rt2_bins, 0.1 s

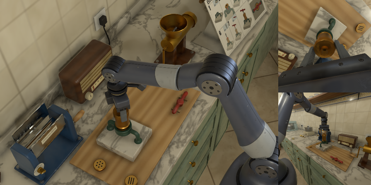R 581 93 193, 0 0 -100, -80 60 0, 58. Base. Camera 15 715 1296, 39 -51 -77, -83 -56 -5

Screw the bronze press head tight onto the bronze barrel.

0 128 128 128 128 129 100 144 128 128 128
